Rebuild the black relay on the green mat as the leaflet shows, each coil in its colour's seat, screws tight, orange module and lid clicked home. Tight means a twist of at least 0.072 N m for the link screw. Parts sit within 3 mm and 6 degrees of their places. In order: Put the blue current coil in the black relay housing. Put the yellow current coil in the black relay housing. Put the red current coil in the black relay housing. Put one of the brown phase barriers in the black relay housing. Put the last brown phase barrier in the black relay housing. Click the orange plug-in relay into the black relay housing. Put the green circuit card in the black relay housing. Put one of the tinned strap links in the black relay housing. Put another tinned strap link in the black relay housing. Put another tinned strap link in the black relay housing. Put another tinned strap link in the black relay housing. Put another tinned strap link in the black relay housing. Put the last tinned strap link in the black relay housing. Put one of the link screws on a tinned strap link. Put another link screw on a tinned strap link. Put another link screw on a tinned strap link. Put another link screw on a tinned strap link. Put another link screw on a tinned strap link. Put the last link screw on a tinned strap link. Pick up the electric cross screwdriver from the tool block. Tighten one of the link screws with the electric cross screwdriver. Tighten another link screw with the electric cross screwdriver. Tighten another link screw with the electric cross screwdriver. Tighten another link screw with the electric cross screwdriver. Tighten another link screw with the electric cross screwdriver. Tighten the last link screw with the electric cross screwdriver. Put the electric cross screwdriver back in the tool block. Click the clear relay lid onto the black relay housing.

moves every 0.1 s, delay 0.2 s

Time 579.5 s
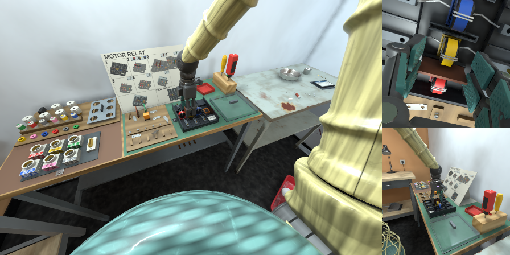C548 R498608380500600499537499407059e557466318

hold
hold
R500501500500500500510
R500501500500500500509
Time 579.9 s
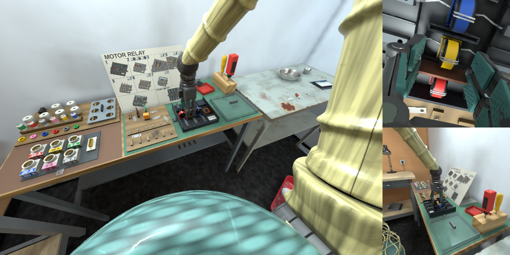C548 R498609380500600500537500407059e556466318

hold
hold
R500494499
R500485500
